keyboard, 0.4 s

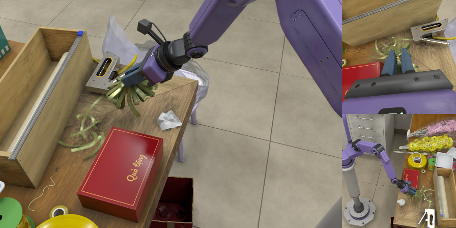R -105 559 613, -73 65 21, 28 0 96, 16. Camera 1465, 0 75 66, 100 0 0

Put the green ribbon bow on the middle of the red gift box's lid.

> a1 r20 s18 q2 x4
